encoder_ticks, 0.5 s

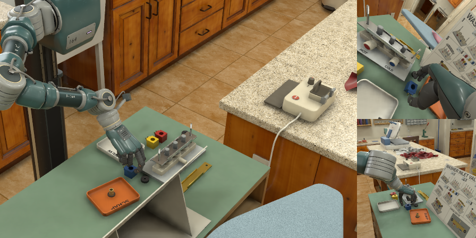R joints 93 54 -125 126 28 -60 97, 465 -152 896, 0 0 -100, 100 0 0, 51, tips 15 14 125, 23 79 126, 6 80 126, -10 41 66, -21 39 59. Torso joints 746. Base. Camera 1312 -1154 2045, -45 67 -59, 81 59 5
3105,2666,621,3479,2372,1365,3150,51,15,14,125,23,79,126,6,80,126,-10,41,66,-21,39,59,746,0,0,2048

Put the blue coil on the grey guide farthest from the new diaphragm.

3042,2669,656,3457,2341,1369,3135,51,15,14,125,23,79,126,6,80,126,-10,41,65,-21,39,59,746,0,0,2048
